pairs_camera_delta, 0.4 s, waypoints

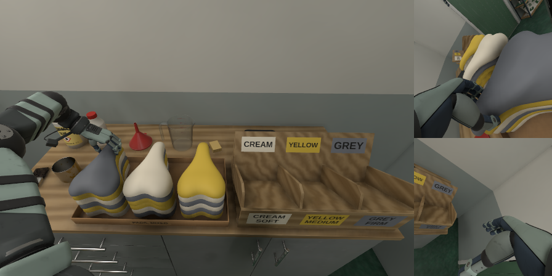R 532 79 224, 1 75 66, 74 -45 50, 81, tips 13 -10 103, 18 89 104, 3 90 105, -11 90 102. L -360 50 688, 1 69 72, -100 -1 3, 46, tips 13 -10 105, 18 -69 105, 3 -68 105, -10 -66 102. Base. Head 23 41. Camera 1548, 0 -75 -66

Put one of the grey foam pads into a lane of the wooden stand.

R: position x=+0 y=+0 z=+0 rotation rx=+0.0 ry=-0.2 rz=+0.0 | L: position x=+18 y=-49 z=-45 rotation rx=+1.5 ry=+0.1 rz=-0.1 grip=-18 thumb thumb_x=+1 thumb_y=-22 thumb_z=-4 index index_x=+0 index_y=+14 index_z=-2 middle middle_x=+0 middle_y=+8 middle_z=-2 ring ring_x=+0 ring_y=+4 ring_z=-1 | base forward=+0 left=+0 turn_left=+0.0
